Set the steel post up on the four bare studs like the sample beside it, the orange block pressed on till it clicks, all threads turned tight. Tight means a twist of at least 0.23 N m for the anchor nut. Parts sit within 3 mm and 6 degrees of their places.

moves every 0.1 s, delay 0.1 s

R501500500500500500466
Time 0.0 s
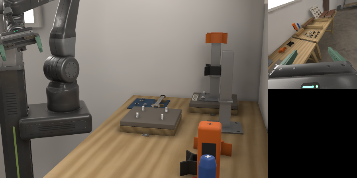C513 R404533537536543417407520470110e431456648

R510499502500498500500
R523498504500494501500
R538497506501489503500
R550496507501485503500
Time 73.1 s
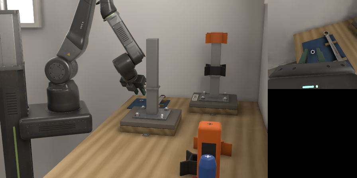C513 R505595648533570564589501453029e463463619

R503515507
R504520509500500499500
R502519506
R500512502
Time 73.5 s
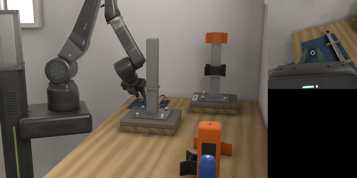C513 R506602651533570564589500453029e473468618

R500505501
hold
hold
R499499500
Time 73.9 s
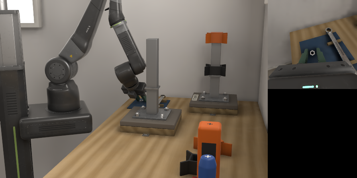C513 R506604651534569564588500453029e475470617

hold
hold
R498499499
hold
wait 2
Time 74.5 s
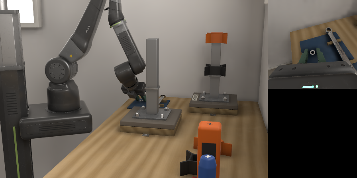C513 R506604651533569564588500453029e475469617

R500500500500500500471
hold
hold
R499499501
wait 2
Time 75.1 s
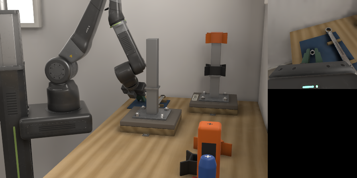C513 R506604651533569564588500453016e475469617

R499496500
R499488499
R493482492
R484479481500501500500
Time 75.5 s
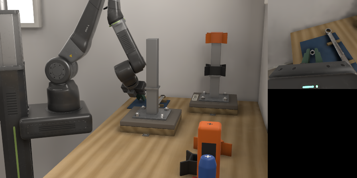C513 R506601650533569564589500453016e469466618

R478480469500502500500
R475483460
R476485455500501500500
R478487453500502500500
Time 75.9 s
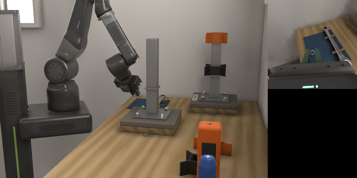C513 R497593635535569563588500452016e454460611

R481488451499502500500
R485489449499502501500
R488490448500502501500
R492491447500502500500
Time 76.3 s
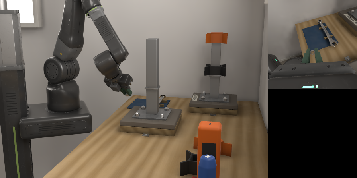C513 R489587614537569562586500449016e446459603

R497492446500503500500
R501493446499503500500
R506493447499502500500
R511494447500502500500
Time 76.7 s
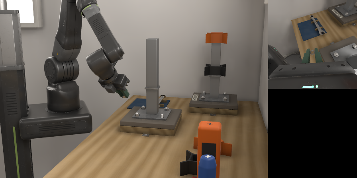C513 R489583587539569560584500445016e444461594

R515495448500503500500
R519495450
R524496453499502500500
R529497455499503500500
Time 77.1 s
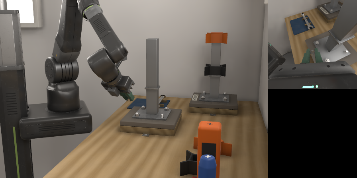C513 R495581567541569559582501443016e449467583

R533499458
R536501462500502499500
R536504471500502499500
R533508483
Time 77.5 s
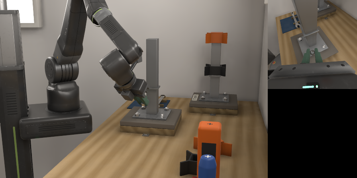C513 R510582549542569558580501440016e457475574

R523507493
R510503498
hold
R499499501500501500500
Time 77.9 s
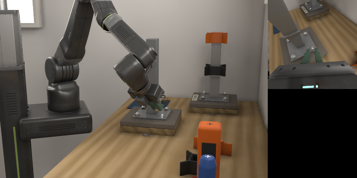C513 R519584546543569558580500440016e460478572

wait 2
R500500501
hold
R500500502
hold
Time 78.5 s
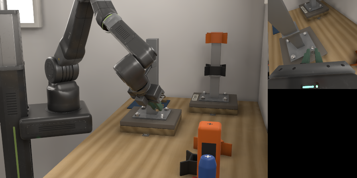C513 R519584546543569557579500439016e460478572

hold
hold
R507501510
R513503518
R512507516
